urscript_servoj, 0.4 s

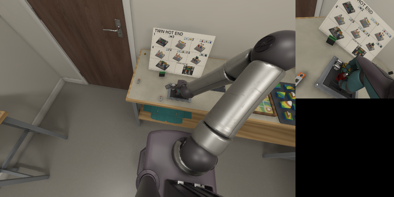R joints 28 48 31 127 25 -35 -37, 483 18 52, 5 2 -100, 100 -5 5, 15, tips 15 26 124, 15 68 126, 6 45 71, -10 42 63, -22 40 57. Torso joints 774. Base. Camera 6 162 791, 46 7 -88, 14 -99 0
servoj([0.4862, 0.8385, 0.5392, 2.2238, 0.4385, -0.6063, -0.6536])
rq_move(214)
set_thumb([0.015, 0.026, 0.124])
set_index([0.015, 0.068, 0.126])
set_middle([0.006, 0.045, 0.071])
set_ring([-0.010, 0.042, 0.063])
set_little([-0.022, 0.040, 0.057])
set_torso([0.774])
set_base([0.000, 0.000, 0.0000])

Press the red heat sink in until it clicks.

servoj([0.4572, 0.7834, 0.5304, 2.2357, 0.4915, -0.5875, -0.6703])
rq_move(216)
set_thumb([0.015, 0.025, 0.125])
set_middle([0.006, 0.044, 0.073])
set_ring([-0.010, 0.041, 0.065])
set_little([-0.022, 0.040, 0.059])
